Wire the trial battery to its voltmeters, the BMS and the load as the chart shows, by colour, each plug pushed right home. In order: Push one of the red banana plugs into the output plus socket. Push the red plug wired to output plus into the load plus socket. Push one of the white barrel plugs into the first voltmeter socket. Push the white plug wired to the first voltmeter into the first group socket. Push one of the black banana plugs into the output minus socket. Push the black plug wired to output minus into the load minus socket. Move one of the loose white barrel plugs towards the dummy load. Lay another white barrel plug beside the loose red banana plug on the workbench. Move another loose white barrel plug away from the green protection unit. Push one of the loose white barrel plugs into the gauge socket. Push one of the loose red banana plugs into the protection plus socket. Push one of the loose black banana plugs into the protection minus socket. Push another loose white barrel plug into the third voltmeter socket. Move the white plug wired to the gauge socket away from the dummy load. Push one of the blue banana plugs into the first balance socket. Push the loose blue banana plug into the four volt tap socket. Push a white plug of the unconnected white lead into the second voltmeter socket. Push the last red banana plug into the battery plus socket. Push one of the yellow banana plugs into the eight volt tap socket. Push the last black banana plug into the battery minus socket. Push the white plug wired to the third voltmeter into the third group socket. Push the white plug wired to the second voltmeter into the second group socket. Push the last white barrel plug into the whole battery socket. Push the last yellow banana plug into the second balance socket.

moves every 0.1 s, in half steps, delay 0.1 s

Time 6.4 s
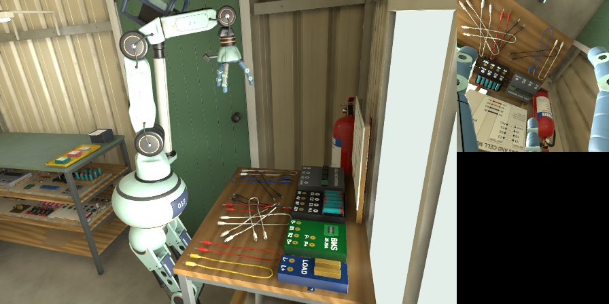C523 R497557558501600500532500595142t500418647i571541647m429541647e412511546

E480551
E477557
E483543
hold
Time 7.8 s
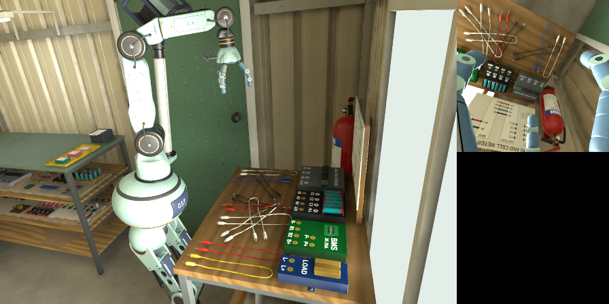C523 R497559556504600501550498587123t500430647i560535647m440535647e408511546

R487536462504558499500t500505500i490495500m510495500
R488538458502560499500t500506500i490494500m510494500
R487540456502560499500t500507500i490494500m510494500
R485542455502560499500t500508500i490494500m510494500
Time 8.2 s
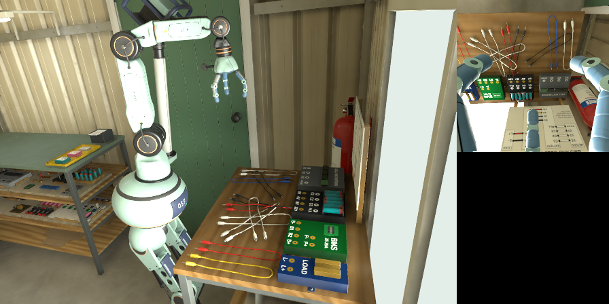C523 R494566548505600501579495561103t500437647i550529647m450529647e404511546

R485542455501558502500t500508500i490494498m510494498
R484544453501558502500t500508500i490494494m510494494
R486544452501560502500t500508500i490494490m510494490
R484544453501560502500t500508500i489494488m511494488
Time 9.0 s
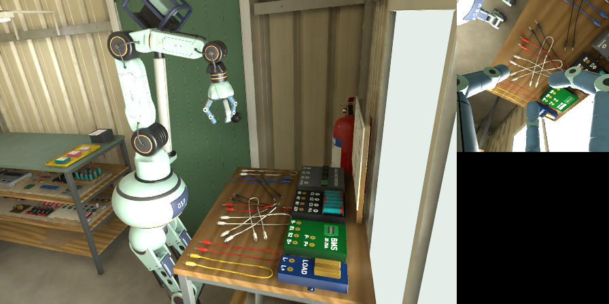C523 R488586527504600501596496473047t500461641i524514633m476514633e402511551

R485546450499558504500t500509495i496497500m504497500
R485548450499560504500t500506498
R483548451501560502500t500505499i498499500m502499500
R483548451501558502500t500505500
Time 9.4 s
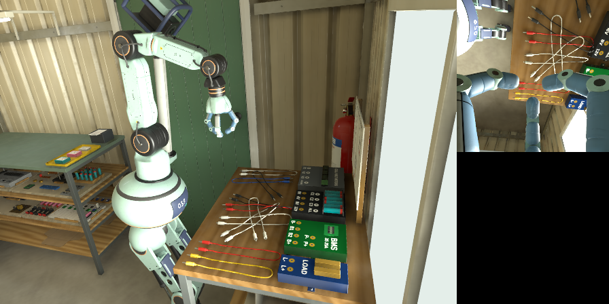C523 R484597516501600501574500433029t500473633i518510633m482510633e407511551

R483546451499558504500
R485548450499560504500t500504499i496498498m504498498
R485548450499560504500t500502500i500500499m500500499
R483550449499560504500i501500500m499500500
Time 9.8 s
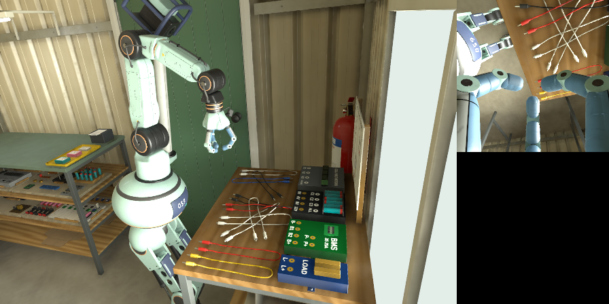C523 R480609503499600502532502405022t500479632i516509632m484509632e416511547

R483550449499558502500
R485548450499558502500
R485550450499558502500
R485550450499558502500
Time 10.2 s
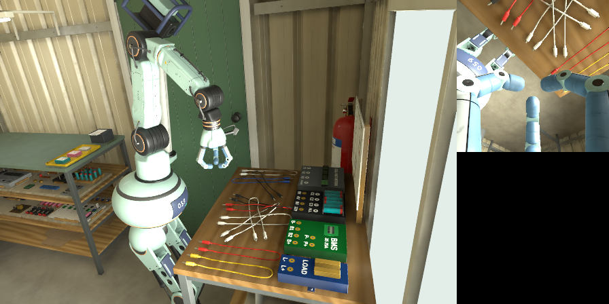C523 R477620492498600503487503401024t500480633i517510632m483510632e424513540

R485550448497560503500
R485550448497560503500
R483550451497558503500
R484552453496558501500
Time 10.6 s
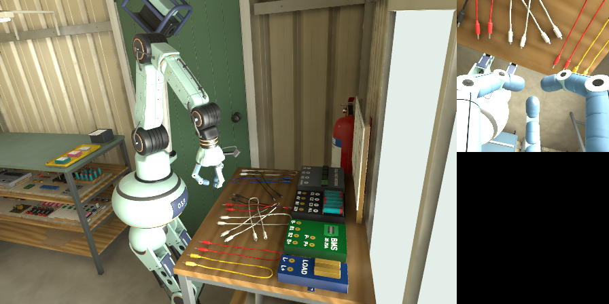C523 R474630482497600504449502414024t500480633i517510632m483510632e429515532

R486550454496560501500
R487548456496560499500
R486548458494558500500
R488542468494552500500
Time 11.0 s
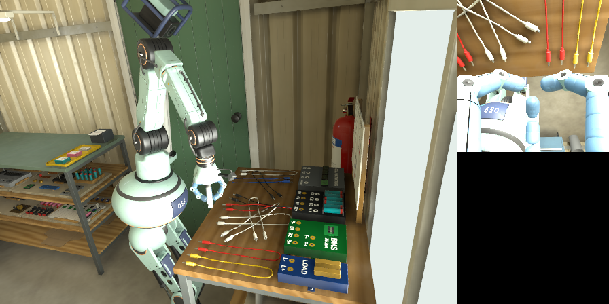C523 R470642470499600503413500451024t500480633i517510632m483510632e436520520

R493534477496544499500
R494522487498532499500
R496512495498520499500
hold
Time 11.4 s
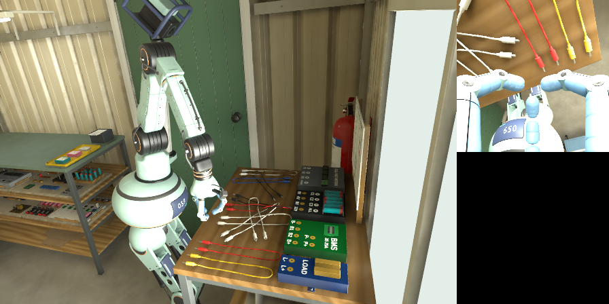C523 R469649466500600501402500479024t500480633i517510632m483510632e437523516

hold
hold
hold
R502520499
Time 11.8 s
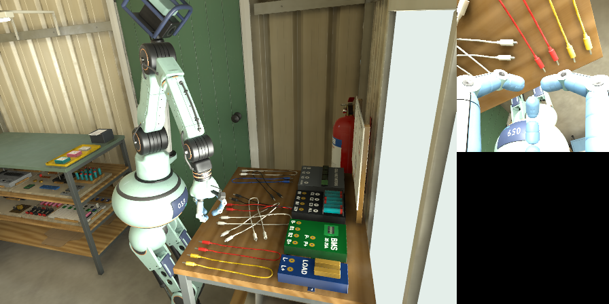C523 R469649466500600500402500480024t500480633i517510632m483510632e437523516

R504542499
R506566498
R505580496
R503582497
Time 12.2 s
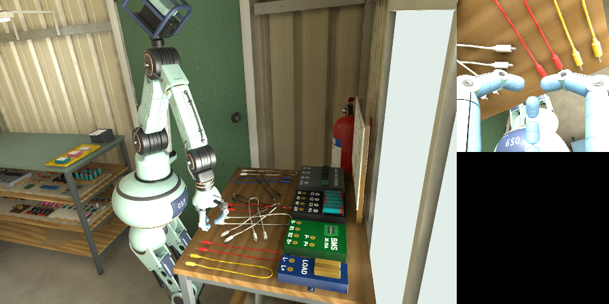C523 R470663465500600501402500480024t500480633i517510632m483510632e443529508

R504576499
R502562499498498499500
R500548500
R499530502
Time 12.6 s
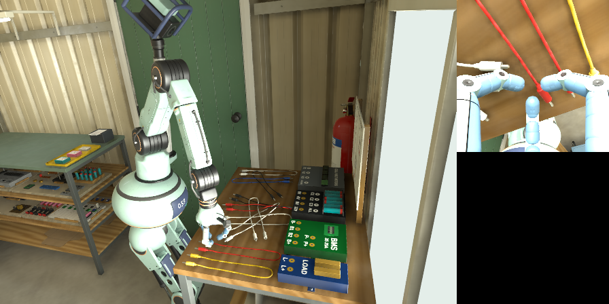C523 R470677465500600500402500479024t500480633i517510632m483510632e449537500

R500518500
R500512500
hold
hold
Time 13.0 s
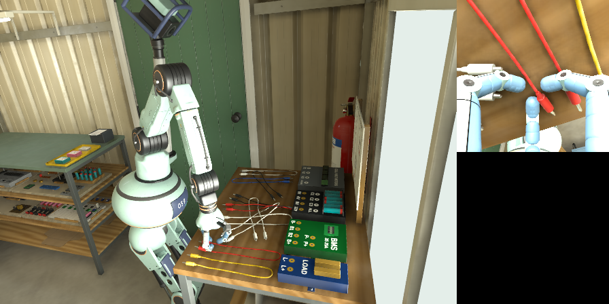C523 R470679465500600500402500479023t500481632i517510632m483510632e450539499

hold
Rt500500501i500500501m500500501
Rt500504501i496498501m504498501
hold
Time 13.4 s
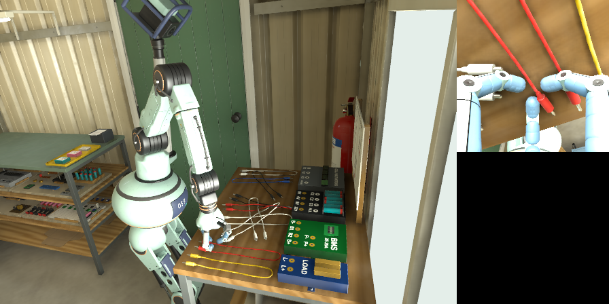C523 R470679465500600499402500479022t500481632i517510632m483510632e450539499

Rt500504500i496498500m504498500
Rt500504500i496498500m504498500
Ri496498500m504498500
Rt500503501i496498501m504498501
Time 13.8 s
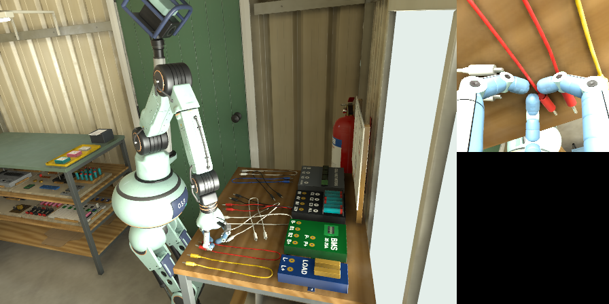C523 R470679465500600499402500479011t500487632i512507632m488507632e450538499

Rt500504501i496498501m504498501
Rt500504500i496498500m504498500
Rt500505500i496497500m505497500
Rt500505500i495497500
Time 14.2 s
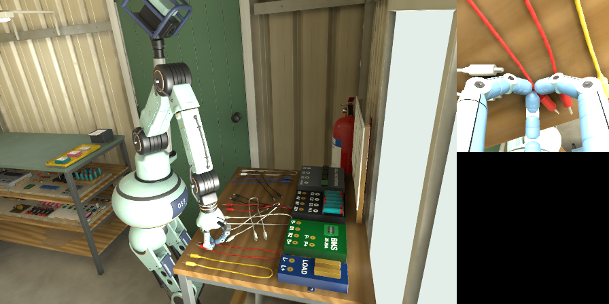C523 R470679465500600499402500479004t500491633i509506633m492504633e450538499

Rt500505500i500499500m505498500
Rt500501499m506497499
Rm506497499
Rm506497499
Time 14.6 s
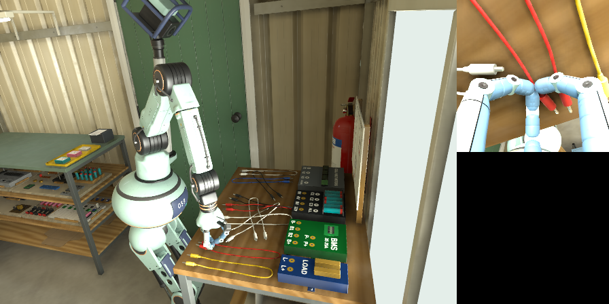C523 R470679465500600499402500479001t500492633i511505633m494503633e450538499

Rm506497499
Rt500504498i495498497m505498497
Rt500507495i489495493m509495492
Rt500511492i485493488m514493487
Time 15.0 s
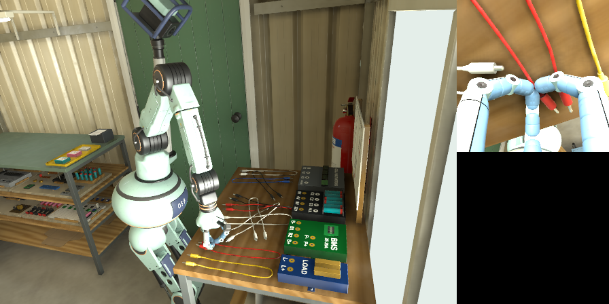C523 R470679465500600499402500479001t500493633i511505633m495502633e450538499

R502502499
R500494500
R500484500m514492488
R500470500t500508494i488494491m512493490
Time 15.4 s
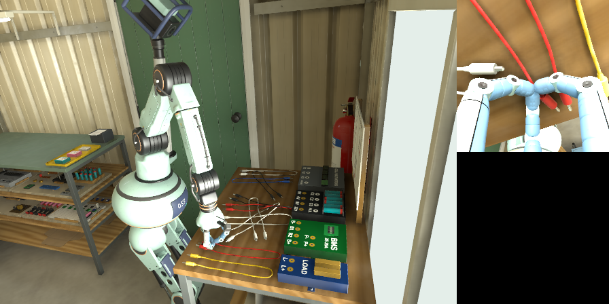C523 R470678465500600500402500479000t500494632i510505632m495503633e449537500

R500458500t500505497i492496495m509495494
R500448500t500504498i493497496m507496495
R500440500
R500440500
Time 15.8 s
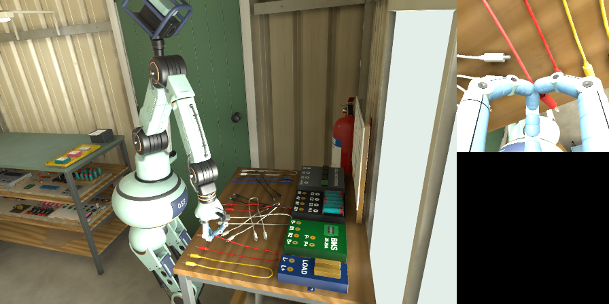C523 R470666465500600499402500479000t500493633i510505633m494503633e445531506

R500446500t500505497
R500460500i492496495m508496494
R500476500i492497495
hold
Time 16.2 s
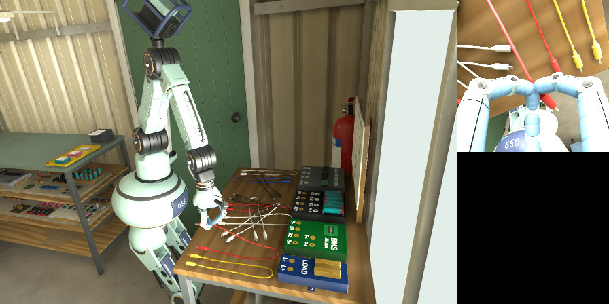C523 R470657465500600499402500479000t500493633i510505633m494503633e441526512

hold
hold
R500500500501498502500
R502496499501488502500
